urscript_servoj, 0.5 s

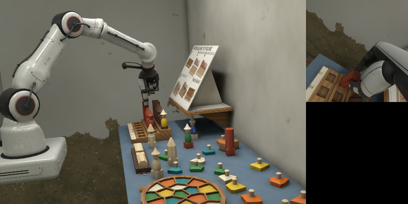R joints -34 34 81 25 57 -91, 562 480 128, 1 0 -100, 5 100 0, 12, tips 22 44 176, 22 89 178, 10 64 89, -15 61 79, -31 59 72. Torso joints 461. Base. Camera 398 -1310 433, 11 98 -17, 99 -12 -8
servoj([-0.5905, 0.5864, 1.4094, 0.4320, 0.9901, -1.5945])
rq_move(233)
set_thumb([0.022, 0.044, 0.176])
set_index([0.022, 0.089, 0.178])
set_middle([0.010, 0.064, 0.089])
set_ring([-0.015, 0.061, 0.079])
set_little([-0.031, 0.059, 0.072])
set_torso([0.461])
set_base([0.000, 0.000, 0.0000])

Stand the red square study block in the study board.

servoj([-0.5914, 0.5971, 1.4226, 0.4533, 0.9669, -1.6087])
rq_move(255)
set_thumb([0.023, 0.062, 0.171])
set_index([0.025, 0.070, 0.172])
set_base([0.000, 0.000, -0.0004])
